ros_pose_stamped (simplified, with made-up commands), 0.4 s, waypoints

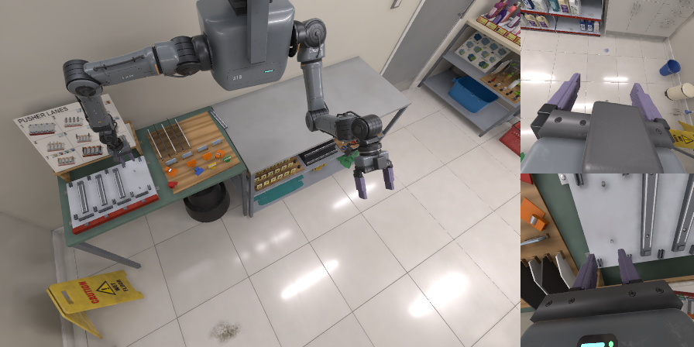R -32 -676 991, 1 -1 -100, 16 -99 1, 39. L 675 219 1407, 78 0 -62, 0 -100 0, 94. Base. Camera 846 -276 2075, -46 20 -87, 34 94 4
right_pose: {position: {x: -0.0315, y: -0.6763, z: 0.9909}, orientation: {x: 0.997, y: 0.081, z: 0.003, w: 0.004}}
right_gripper: {position: 0.0389}
left_pose: {position: {x: 0.6745, y: 0.2192, z: 1.4068}, orientation: {x: 0.900, y: -0.001, z: 0.435, w: 0.000}}
left_gripper: {position: 0.0940}
base: {forward: 0.0000, left: 0.0000, turn_left: 0.000}

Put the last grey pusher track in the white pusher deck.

right_pose: {position: {x: -0.0941, y: -0.5454, z: 0.9833}, orientation: {x: 0.995, y: 0.098, z: 0.002, w: 0.000}}
left_pose: {position: {x: 0.6744, y: 0.2193, z: 1.4070}, orientation: {x: 0.901, y: -0.001, z: 0.435, w: 0.000}}
base: {forward: 0.0000, left: -0.0001, turn_left: 0.000}
